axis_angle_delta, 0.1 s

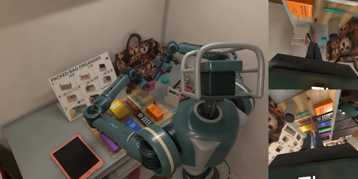R 484 -141 246, 0 50 -87, -100 1 0, 16. L 483 -88 211, -1 -64 -77, 100 -2 0, 3. Base. Camera -213 490 1102, 58 -40 -72, -56 -83 1

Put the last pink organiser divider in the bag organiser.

right position: 0.0 0.0 0.0; rotation: 0.07 0.08 -0.99 0.1
left position: 0.1 0.0 0.0; rotation: 0.49 0.52 -0.70 0.1; gripper: 0.0
base: 0.0 0.0 0.0
